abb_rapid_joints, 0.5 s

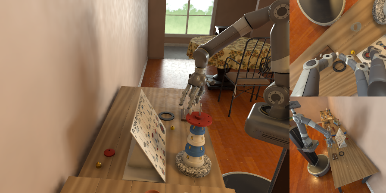R joints 9 7 16 125 -11 56 -87, 462 61 182, 0 8 -100, 24 97 7, 5, tips 0 -15 175, 30 99 175, 0 13 177, -30 95 176. Torso joints 645. Base. Camera 72 1185 759, 50 -75 -43, -83 -56 1
MoveAbsJ [9.2,7.0,15.7,125.0,-11.5,55.8,-86.7], vmax, fine, tool0;
g_MoveTo 4.9;
Set_thumb [0.0,-15.2,174.9];
Set_index [30.3,98.6,174.9];
Set_middle [0.0,13.0,177.0];
Set_ring [-30.3,94.8,176.0];
Set_torso [645.5];
Set_base [0.0,0.0,0.0];

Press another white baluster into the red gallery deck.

MoveAbsJ [5.1,-0.9,19.6,117.7,-15.5,76.4,-91.8], vmax, fine, tool0;
g_MoveTo 0.0;
Set_thumb [0.0,-3.5,170.0];
Set_index [30.3,94.2,176.3];
Set_middle [0.0,-5.1,169.2];
Set_ring [-30.3,95.1,175.9];
